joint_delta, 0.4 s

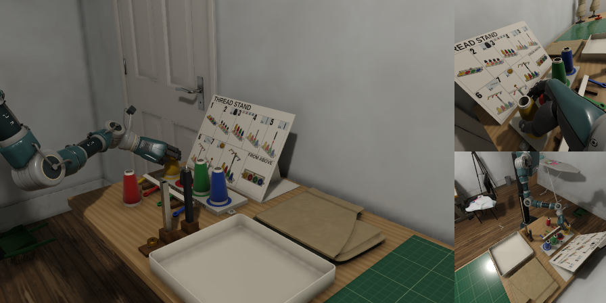R joints 14 16 -11 82 -37 -62 135, 632 -335 879, 79 -6 -61, -8 -100 0, 50, tips 15 14 124, 24 79 125, 7 80 125, -10 40 61, -22 39 55. Torso joints 806. Base. Camera -473 -1095 1384, 84 41 -35, 43 -90 -2

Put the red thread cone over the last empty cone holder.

R455500514600496443474505t500497500i500503500m500502500r500500503l501500503 B500500500
